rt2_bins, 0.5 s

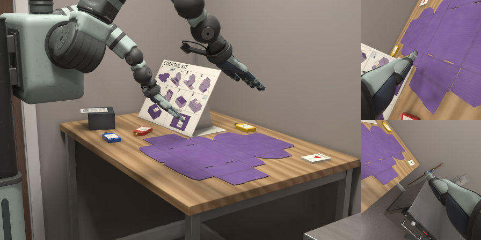R 406 -388 1065, 0 0 -100, 100 0 0, 25, tips 46 87 63, 22 121 82, 3 129 86, -15 122 82. L 552 194 844, -16 3 -99, -94 31 16, 25, tips 47 -87 63, 22 -121 82, 3 -129 85, -15 -122 82. Base. Camera -357 -1296 1307, 54 81 -25, 83 -55 1

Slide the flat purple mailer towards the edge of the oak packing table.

0 128 128 128 128 128 128 176 128 128 128 128 128 128 128 128 128 128 128 128 137 153 122 133 129 152 176 128 128 128 128 128 128 128 128 128 128 128 128 128 128 128
